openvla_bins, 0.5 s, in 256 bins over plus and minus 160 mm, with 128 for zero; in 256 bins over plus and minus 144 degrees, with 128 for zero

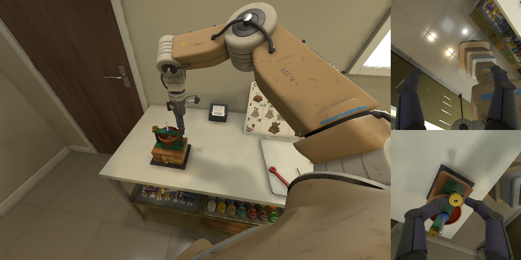R -65 -6 600, 0 75 66, 29 63 -71, 32, tips 0 -24 145, 0 24 146. L -415 124 89, 0 75 67, 81 -39 44, 126, tips 0 75 146, 0 -74 147. Base. Head -36 42. Camera 590, 0 -74 -67

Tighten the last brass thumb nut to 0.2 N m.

128 128 128 128 88 93 64 128 128 128 128 128 128 128 128 128 128 128 128 255 128 128 128 128 128 128 128 128 128 128 128
